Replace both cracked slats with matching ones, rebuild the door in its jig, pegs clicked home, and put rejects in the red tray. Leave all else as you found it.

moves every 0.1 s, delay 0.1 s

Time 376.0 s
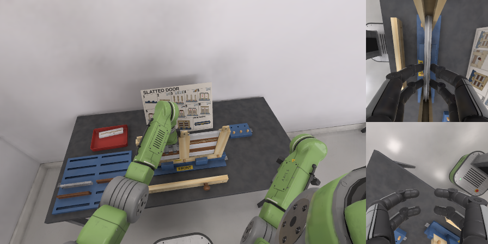C552 R605679314511599496428506431025t518480631i518520631m482520630r482480631e553632256 L486679352500600499485501599008t518512647i518487647m482487647r482512647e464618279 E491552

Lt500506500i500494500m500495500r500505500
Lm500495500r500506500
Li500496500
hold
hold
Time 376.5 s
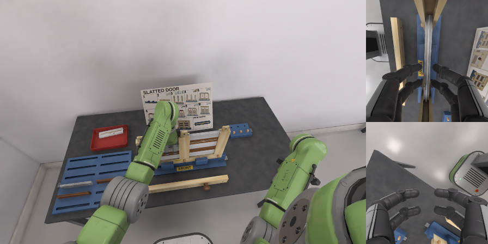C552 R605679314511599496428506431025t518480631i518520631m482520630r482480631e553632256 L486679352500600499485501599019t518518647i518482647m482483647r482517647e464618279 E491552

hold
L499490499
L499478499
L499464499
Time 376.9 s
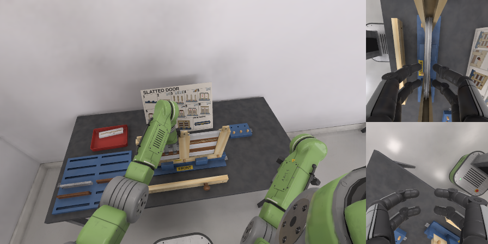C552 R605679314511599496428506431025t518480631i518520631m482520630r482480631e553632256 L486676352500600499485501599020t518518647i518482647m482482647r482518647e464618279 E491552

L499455498
L499447499
L499445499
L494446499
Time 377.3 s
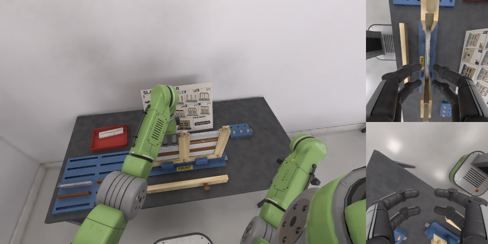C552 R605679314511599496428506431025t518480631i518520631m482520630r482480631e553632256 L486657352500600499485501599020t518518647i518482647m482482647r482518647e464611280 E491552

L485453497
L467471495
L451489493
L443499492500500500500
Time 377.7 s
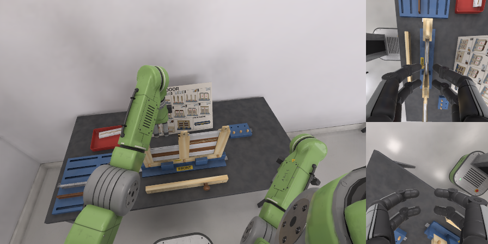C552 R605679314511599496428506431025t518480631i518520631m482520630r482480631e552632256 L476641351500600499485501599020t518518647i518482647m482482647r482518647e461600280 E491552

L441499492
L442500492
L443501492
L444505491
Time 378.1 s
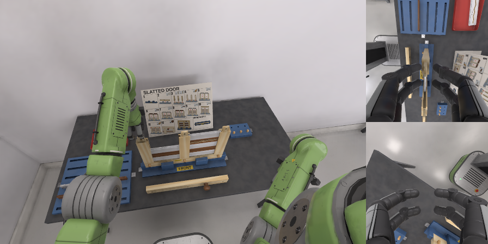C552 R605679314511599496428506431025t518480631i518520631m482520630r482480631e553632256 L453641349501600500485500599020t518518647i518482647m482482647r482518647e452600275 E491552

L446512490500500501500
L453524488
L462536486
L472546485
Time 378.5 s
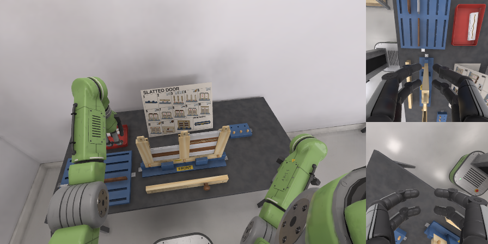C552 R605679314511599496428506431025t518480631i518520631m482520630r482480631e553632256 L431649344500600500485500599020t518518647i518482647m482482647r482518647e445603271 E491552

L481550485
L487552485
L488553485
L488553485
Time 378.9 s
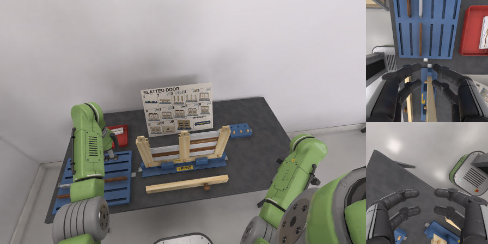C552 R605679314511599496428506431025t518480631i518520631m482520630r482480631e553632256 L423670338500600499485501599020t518518647i518482647m482482647r482518647e443615265 E491552

L487553485
L487553485
L487553486
L490551488
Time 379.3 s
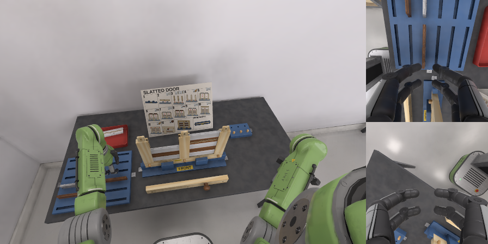C552 R605679314511599496428506431025t518480631i518520631m482520630r482480631e553632256 L418693333500600499485501599020t518518647i518482647m482482647r482518647e442624260 E491552

L492548491
L496541494
L499533497
L500525499
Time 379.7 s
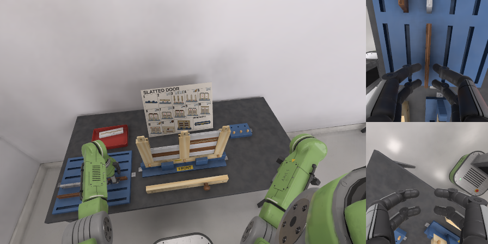C552 R605679314511599496428506431025t518480631i518520631m482520630r482480631e553632256 L415712329500600499485501599020t518518647i518482647m482482647r482518647e441630260 E491552

L500519500
L500510500
hold
hold
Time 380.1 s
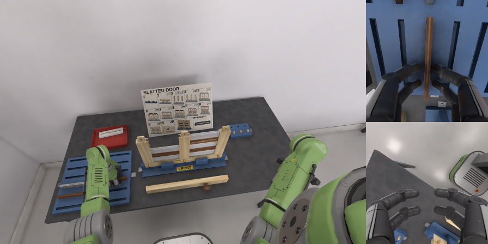C552 R605679314511599496428506431025t518480631i518520631m482520630r482480631e553632256 L415719329500600499485501599020t518518647i518482647m482482647r482518647e441632261 E491552

L500499499
hold
hold
L500500500
hold
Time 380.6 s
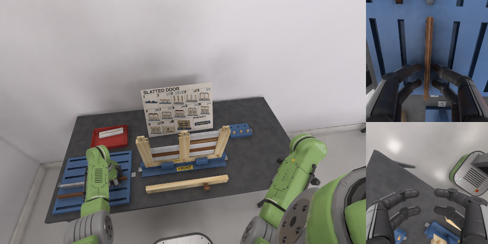C552 R605679314511599496428506431025t518480631i518520631m482520630r482480631e553632256 L415719329500600500485500599020t518518647i518482647m482482647r482518647e441632261 E491552

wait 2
Lt500494500i500506500m500505500r500495500
hold
Lt500494500i500506500m500505500r500495500
Lt500494500i500506500m500505500r500494500
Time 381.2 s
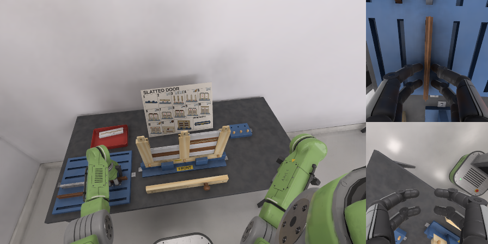C552 R605679314511599496428506431025t518480631i518520631m482520630r482480631e553632256 L415719330500600500485500599012t518514647i518485647m482485647r482515647e441632261 E491552

Lt500494500i500506500m500505500r500495500
Lt500499500i500501500m500501500r500494500
Lt500497498i500504498m500502499r500498499
Lt500491496i500513495m500511496r500491496
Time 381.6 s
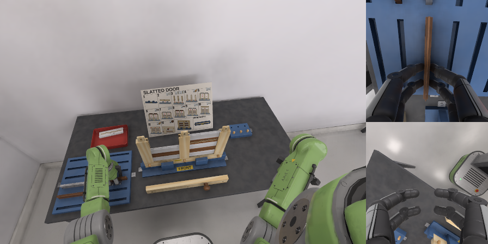C552 R605679314511599496428506431025t518480631i518520631m482520630r482480631e553632256 L415719330500600500485500599007t518511648i518488648m482487648r482511647e441632261 E491552

Lt500485493i500521490m500520491r500483491
Lt500481491i500526486m500525487r500477488
Lt500482491m500524488
hold
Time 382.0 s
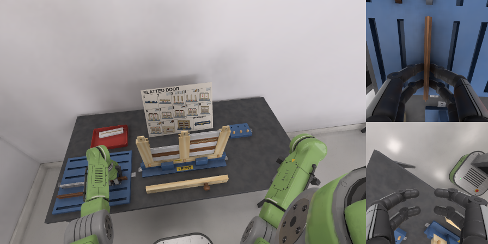C552 R605679314511599496428506431025t518480631i518520631m482520630r482480631e553632256 L415719330500600500485500599004t518509647i518489647m482489647r482509646e441632261 E491552

L501495499i500525487
L501486499
L500475499
L500465499
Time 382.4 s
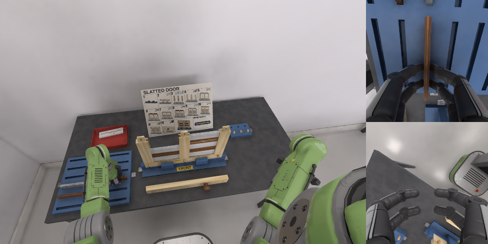C552 R605679314511599496428506431025t518480631i518520631m482520630r482480631e553632256 L415717330500600500485500599004t518509647i518489647m482489646r482509646e441632260 E491552

L501458501
L503453504
L505450508
L507448511
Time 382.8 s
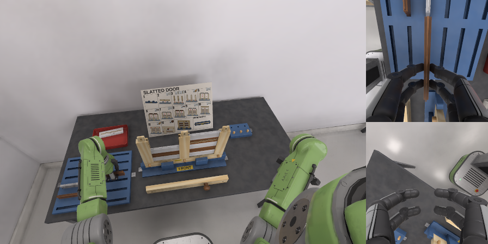C552 R605679314511599496428506431025t518480631i518520631m482520630r482480631e553632256 L416700330500600501485499599004t518509647i518489647m482489646r482509646e442629258 E491552

Re500501500 L509447512e500478511
L509448512
L509447512
L509447512499501500500
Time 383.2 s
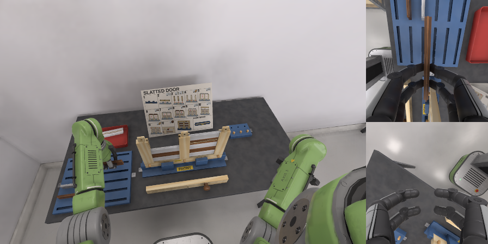C552 R605680314511599496428506431025t518480631i518520631m482520630r482480631e553633256 L419679335499600501485499599004t518509647i518489647m482489646r482509646e442621261 E491552

L509447512
L509447512
L512448512
L519451512
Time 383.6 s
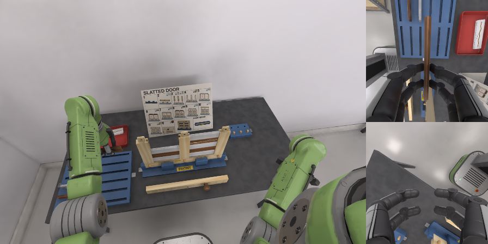C552 R605680314511599496428506431025t518480631i518520631m482520630r482480631e553633256 L423657341499600500485500599004t518509647i518489647m482489646r482509646e442611267 E491552

L529459511
L540469510
L547481509
L551491507
